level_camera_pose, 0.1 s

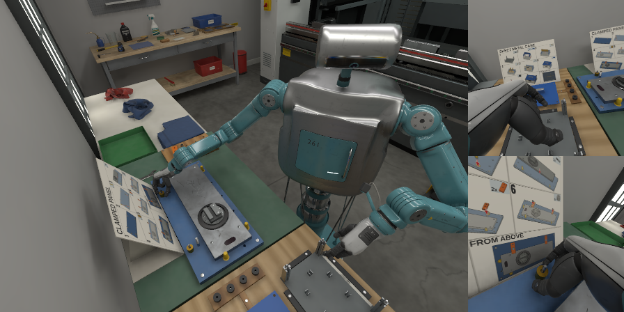R -388 811 718, -16 92 -36, -91 1 41, 21, tips 16 22 124, 15 72 125, 6 43 72. L 240 656 354, -37 87 33, 65 -1 76, 37, tips 15 -11 124, 15 -82 126, 6 -44 74. Base. Camera 828, -4 65 76, 100 7 0
R403703429484592464409501541021t500500500i500500500m500500500 L560664339463587533565499576037t500500500i500500500m500500500 B500500500

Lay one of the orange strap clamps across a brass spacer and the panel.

R403702429484592464409501541021i500499500m501500502 Li501501500
